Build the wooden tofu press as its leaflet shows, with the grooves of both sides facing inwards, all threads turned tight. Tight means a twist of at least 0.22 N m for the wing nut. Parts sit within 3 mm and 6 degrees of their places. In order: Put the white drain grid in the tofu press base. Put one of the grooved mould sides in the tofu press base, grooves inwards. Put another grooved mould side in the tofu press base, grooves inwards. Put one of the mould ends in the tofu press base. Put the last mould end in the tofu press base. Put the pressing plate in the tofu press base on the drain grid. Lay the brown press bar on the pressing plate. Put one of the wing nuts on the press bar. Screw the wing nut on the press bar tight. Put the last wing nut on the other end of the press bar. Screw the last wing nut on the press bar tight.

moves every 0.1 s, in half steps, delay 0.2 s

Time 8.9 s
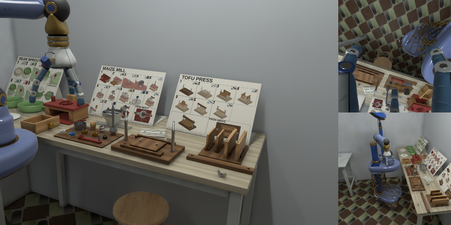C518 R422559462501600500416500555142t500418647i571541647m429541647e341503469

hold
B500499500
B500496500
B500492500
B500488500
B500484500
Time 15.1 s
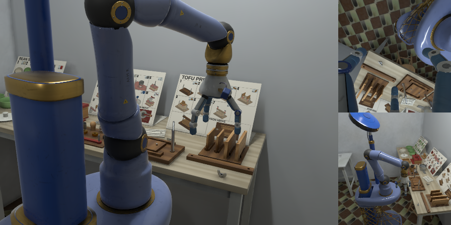C518 R533573452501600499408501539129t500427647i562536646m438536647e472495400

R457526622504490500500
R457526622502490502500
R457528622502492502500
R459530622504492500500
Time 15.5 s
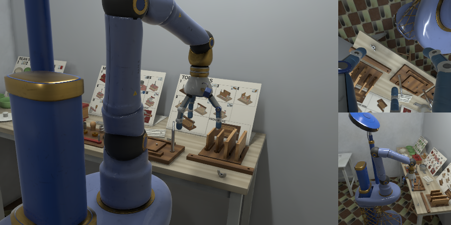C518 R524578477501600499406501533129t500427647i563536646m437536646e477492416

R459530622504490500500
R459530622504490500500
R459532622504492500500
R459532622504492502500
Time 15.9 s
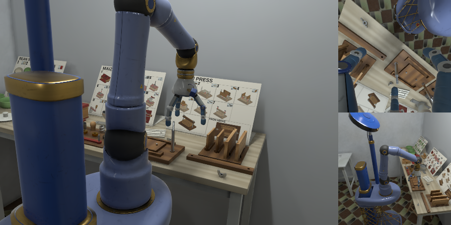C518 R515585503501600499404501527129t500427647i563536646m437536646e479493437

R457534622504492502500
R459536620504492500500
R459538620504490500500
R459540620502490500500
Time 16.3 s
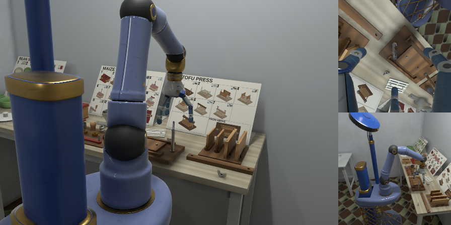C518 R507592528500600499402501521129t500427647i563536646m437536646e479499458

R461544620502492500500e487562598
R461546618504492500500
R460550616504492500500
R462556612504492500500
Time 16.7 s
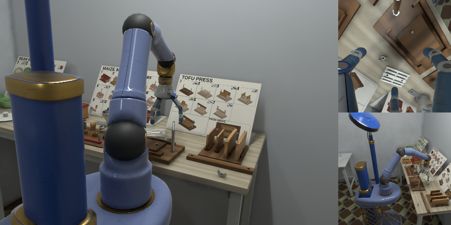C518 R499601552501600499401501515129t500427647i563536646m437536646e477512479

R465564602504492500500
R470568585504494500500
R481560558504496500500
R489548533
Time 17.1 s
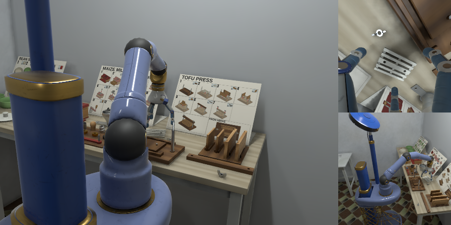C518 R492612571501600499401501511129t500427647i563536646m437536646e477527493

R497524512
hold
hold
hold
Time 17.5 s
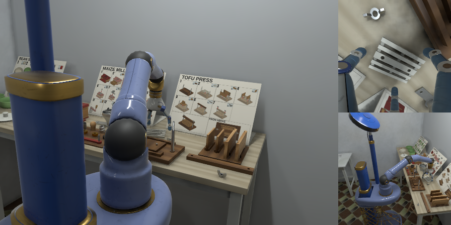C518 R490621577501600500400501509129t500427647i563536646m437536646e477538500

R502508504502498500500t500504500i497498500m503498500
R503516508t500507500i495497500m505497500
R503524506i495497500m505497500
R502526502t500503500i495497500m505497500
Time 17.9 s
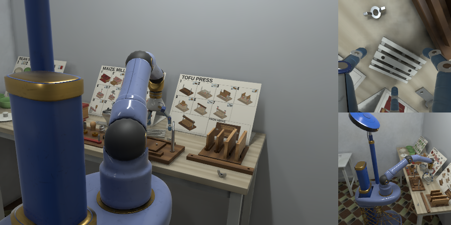C518 R491622578501600501400501509123t500431647i560535646m440535646e477538500

R500522500
R500518498t500501500
Rt500502499
R500502500t500501500
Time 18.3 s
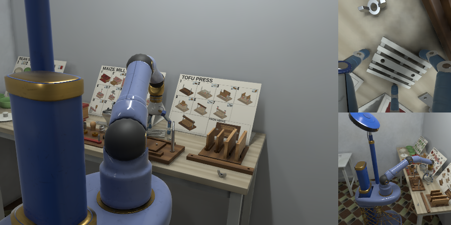C518 R491627578501600501400501509114t500434647i556532646m444532646e477540501

Rt500508501i487492501m514492501
Rt500501500i500499500m501500500
Rt500501499i497499500m502499500
R502504500500500500500t500501499i500501500
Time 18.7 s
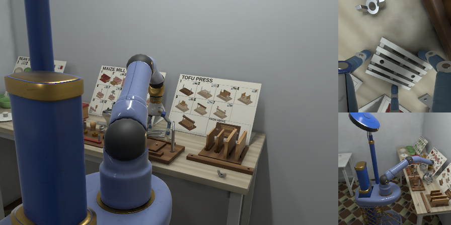C518 R491627578501600501400500509104t500440647i552530647m449530647e477540501

Rt500503500
Rt500504500
Rt500504500
hold
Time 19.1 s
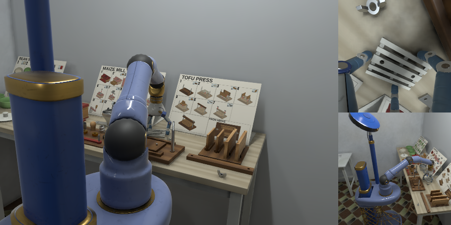C518 R491627578500600501400500509104t500442646i552531646m448531646e478540501

Rt500500501i496497501m503497501
Rt500505501i489493501m511493501
Rt500511500i482489500m518489500
Rt500513499i480489499m520489499
R500500500
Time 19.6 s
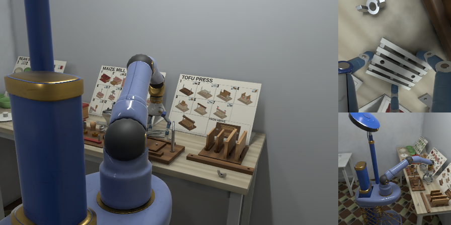C518 R491627578500600501400500509099t500444647i551529647m449529647e478540501

R500482498
R499460492
R498438474500506500500m519491499
R497428450500512500500e482424455
R494436416500518500500
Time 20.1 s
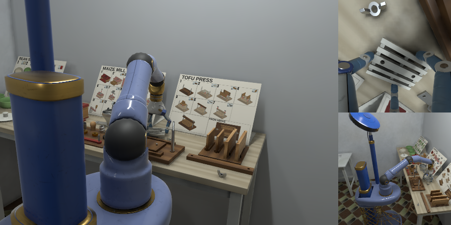C518 R491622577500600501400500509099t500444647i550529647m450529647e477535498

R492450390498524500500
R492468374498528500500
R494484370498530500500
R494500372496528500500
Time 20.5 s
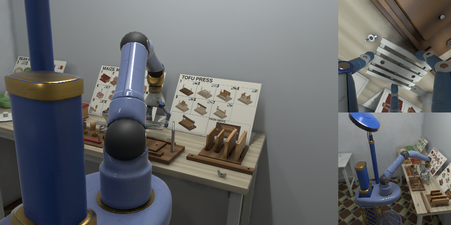C518 R489610559500600502403500523098t500444647i550529647m450529647e473514482

R493512384496526500500
R494518414496520500500
R497520444496512500500
R499514472498506498500
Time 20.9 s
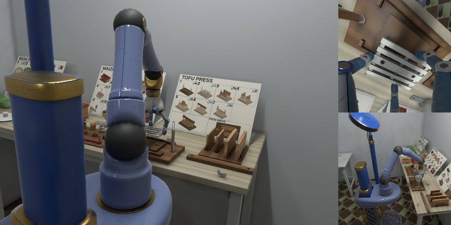C518 R488611536500600502408499540098t500444647i551529647m450529647e472504469

hold
R500500498498500500500i480491499
hold
hold
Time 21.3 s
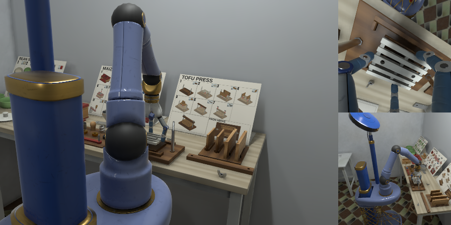C518 R488613528501600501411500545098t500444647i551529647m450529647e472502465

R500506500502500500500
R500514500
R500516502502500502500
R500512502
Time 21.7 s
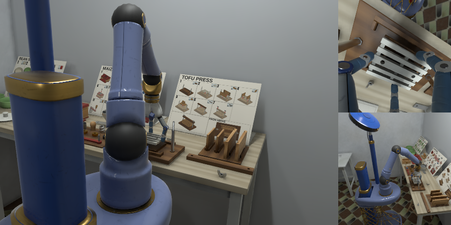C518 R488615529500600501411500545098t500445647i550529647m450529647e472503466

R500510500
R500510500
R500512500
R500510500i480492499m519492499
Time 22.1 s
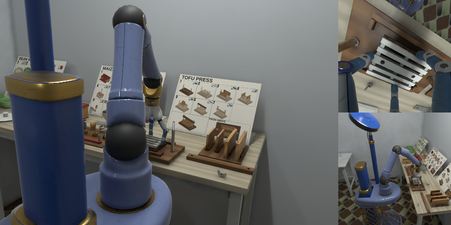C518 R488617529500600502411499545098t500445647i550529647m450529647e472503467

R500506500
hold
hold
R500500500t500506500i490496500m510496500
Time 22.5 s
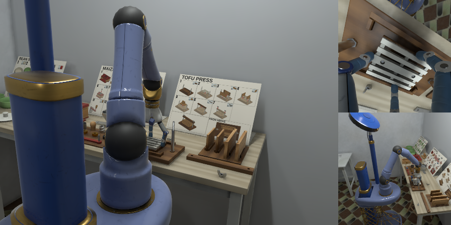C518 R488619529500600502411499545102t500443647i552530647m448530647e472504468

Rt500499500i500500501m500500501
Ri501500500m499500500
Rt500499500i501501500m499501500
Rt500498500i501501500m499501500
Rt500497500i502502500m498501500
Rt500490500i507504500m493504500
Rt500488500i509505500m491506500
Ri506504500m493504500
R500500500i506503499m492504499
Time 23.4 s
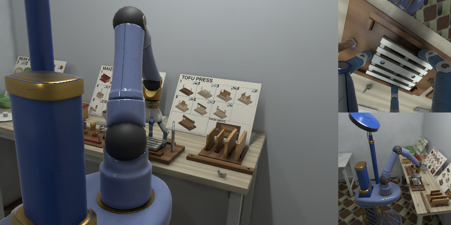C518 R488619529500600502411499545115t500434647i556533647m445532647e472504468

Ri506503499m498501499
Ri507504498
R500498498t500505500i503501499
R500482498t500512500i496497499m505497500e491494491
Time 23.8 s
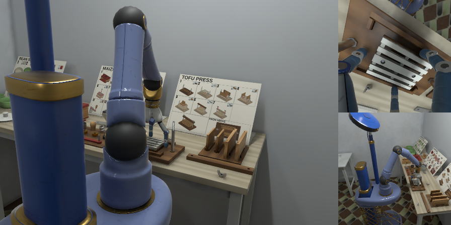C518 R488619529499600502411499545123t500429647i558534647m439536647e472504468

R500458500t500513500i490494500m510494500
R500426500i489494500m511494500
R502398502t500504500i489494500m510494500
R514382501t500502500i489494500m511494500
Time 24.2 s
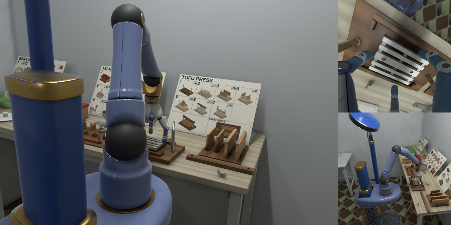C518 R488613529499600502411499545107t500441647i554531646m445532647e471502466

R530380501t500503500i489494500m511494500
R556392501t500506500i489494500m510494500
R580410501498498500500t500508500i490494500m510494500
R606434500t500508500i490494500m510494500
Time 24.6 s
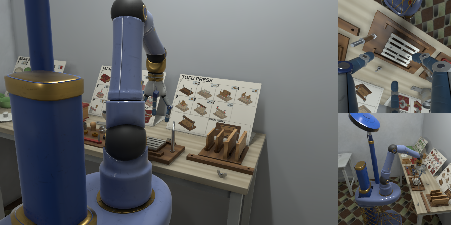C518 R494586529500600503411498546082t500446647i539523646m459524647e474497453

R622460499t500510500i490494500m510494500
R632482498t500512500i496497500m509495500
R634498498t500512500i496497500m504497500e534524547
R634512498500498498500t500512500i497498500m504498500
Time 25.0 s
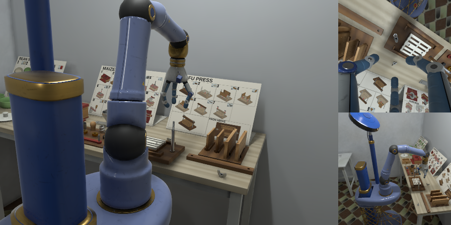C518 R518577528499600502411499545056t500459647i528517647m471517647e480498457

R630524498t500502499i493496499m505497499
R630534498t500501500i499500500m501500500
R628542498t500502500i499500500m501499500
R624550499t500508499i494497498m507496498
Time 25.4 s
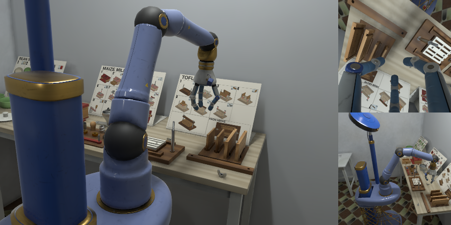C518 R546581527500600501410499544044t500467646i524514646m475514646e491506468

R620558499t500502500i501500500m499500500
R610566498t500500501
R596570497t500498501i504502501m496502501
R570564498
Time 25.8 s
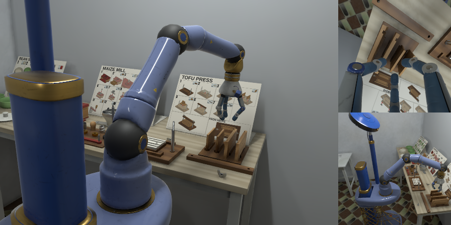C518 R570592527500600500410499544040t500471646i524513646m476514646e508518477

R540554500
R514532501
R504512502
R500502500500498500500
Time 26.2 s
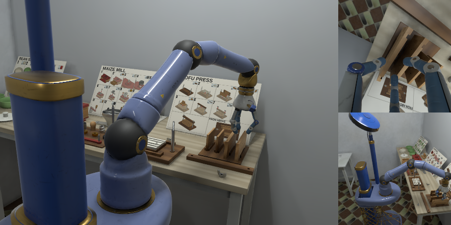C518 R581603526500600501410500544043t500470647i525514646m475514646e516526479

hold
hold
R500512498500500498500t500503499i499500500m501500500e493502507
R502526496t500506499i496498500m504498500
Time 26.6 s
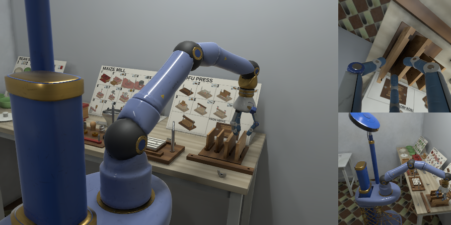C518 R581603526500600501410500543043t500470647i525514646m475514646e516527479

R502534498500500498500t500505500
R502532498t500504500i496498500m504498500
R500520500t500504500i496498500m504498500
Rt500501500i499500500m501500500
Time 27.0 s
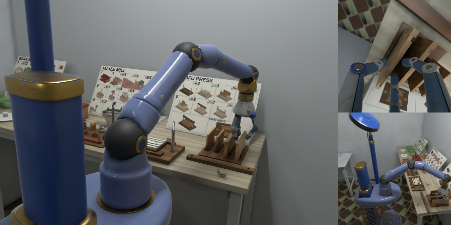C518 R581610526501600500410501543034t500476646i522513646m478513646e515528481

Rt500504499i495497498m505497498
Rt500501500i499499500m501499500
Rt500504498i495497498m505497498
Rt500500501i501500501m500500501
Rt500503501i498499501m502499501
Rm502499501
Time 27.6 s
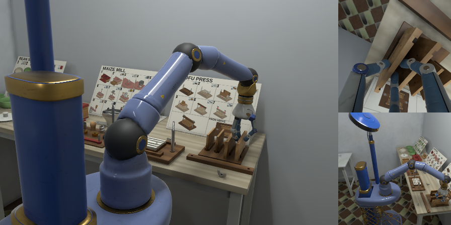C518 R581611526501600500410501543023t500480645i517510645m483510645e515528481

Rt500505500i497498500m503498500
Rt500505500i496498500m504498500
Rt500501500i496498500m504498500
Rt500499500i496497500m499500500
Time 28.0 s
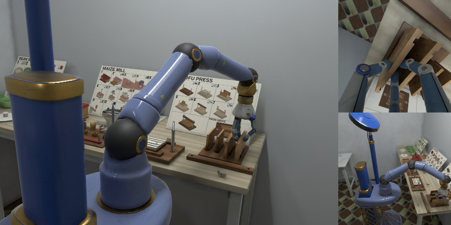C518 R581610526501600500410501543019t500483647i515509647m485509647e515528481

Ri496497500
Ri495497500
Rt500501499i495496499
Ri495496499
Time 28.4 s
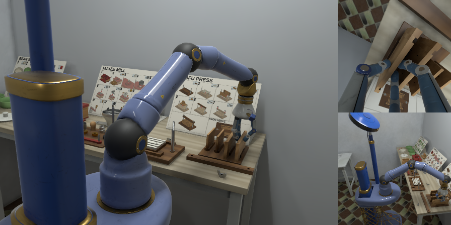C518 R581610526501600500410501543018t500482647i512508647m485509647e515528481

Ri495496499
Ri495496499
Rt500505498i495496497m505497498
Rt500518491i480487485m520488488
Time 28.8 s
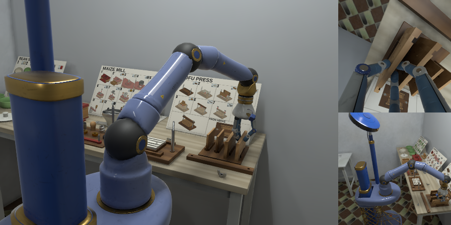C518 R581610526501600500410501543016t500481647i508506648m484509647e515528481

Rt500529483i469480470m532482475
Rt500532478i468477464m531481471
R500496500i470478467
R500478500t500531479i470477467m529482473
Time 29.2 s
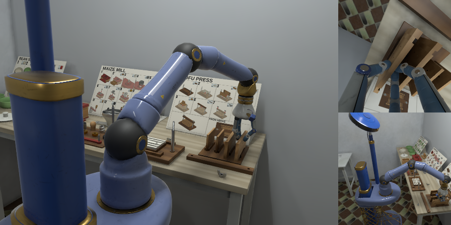C518 R581611526501600500410501543005t500484646i502505645m492506643e516528481

R500456500
R496430498500502500500
R490410499500504500500
R470404497500514500500
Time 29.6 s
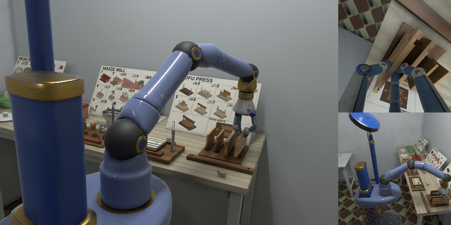C518 R581602526501600501410501543005t500484646i502506645m493506643e515526479

R445404497500526500500
R419414495500536498500e428442481
R401424493498544498500t500531479i471476467
R387436492498548498500
